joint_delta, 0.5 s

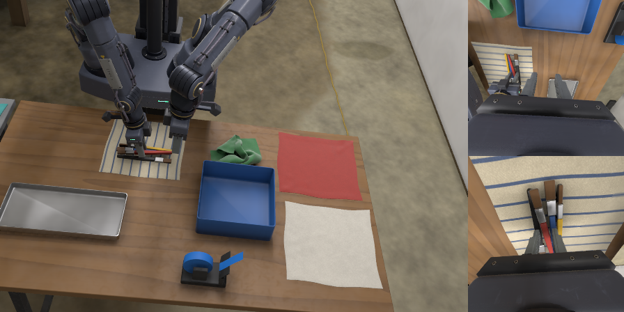R joints -31 60 -4 121 -50 8 -12, 320 12 29, 0 17 -98, -100 0 0, 24. L joints 4 33 23 96 -31 62 -58, 474 137 238, 0 -7 -100, 100 -1 0, 36. Torso joints 544. Base. Camera 1449 208 1248, -68 7 -73, -4 99 12

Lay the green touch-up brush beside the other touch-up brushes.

R529456540510509548481503
